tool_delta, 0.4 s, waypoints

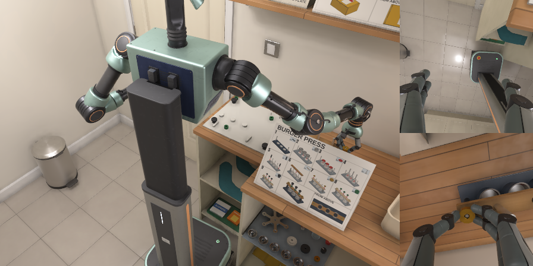R 646 1094 1109, 0 100 -1, -67 0 74, 19, tips 0 -19 145, 12 16 146, -12 18 146. L -251 1076 1338, 0 100 0, 86 0 -51, 126, tips 0 75 145, 12 -74 147, -12 -74 147. Base. Camera 1203, -2 66 75, 100 3 0

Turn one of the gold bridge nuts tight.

R501500499500499594485t500529485i500480491m500477490 L500500500500500500500 B500500500
